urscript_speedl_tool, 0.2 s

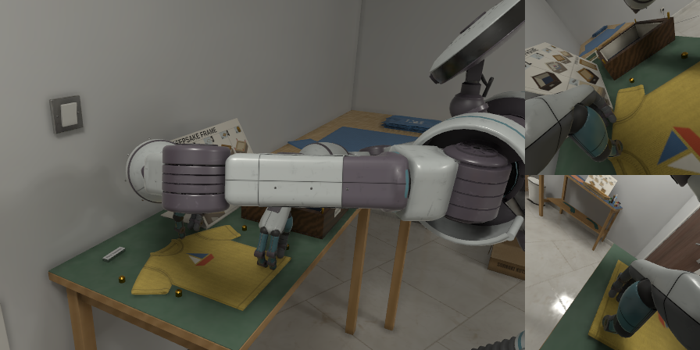R 52 607 1027, 0 100 -1, -47 -1 -88, 40, tips 22 28 153, 30 88 155, 6 88 154. L -205 601 1171, 0 100 0, -48 0 -88, 40, tips 22 -28 153, 30 -88 155, 6 -88 155. Base. Camera 637, 1 34 94, 100 -3 0

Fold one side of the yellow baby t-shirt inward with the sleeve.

speedl(in_tool([0.002, 0.004, 0.014, 0.02, 0.00, 0.00]), a=5) # right
rq_move(168) # right
set_thumb([0.000, 0.000, 0.000]) # right
set_index([0.000, 0.000, 0.000]) # right
set_middle([0.000, 0.000, 0.000]) # right
speedl(in_tool([0.011, -0.005, 0.013, 0.02, 0.00, 0.00]), a=5) # left
rq_move(170) # left
set_thumb([0.000, 0.000, 0.000]) # left
set_index([0.000, 0.000, 0.000]) # left
set_middle([0.000, 0.000, 0.000]) # left
set_base([0.000, 0.000, 0.00])
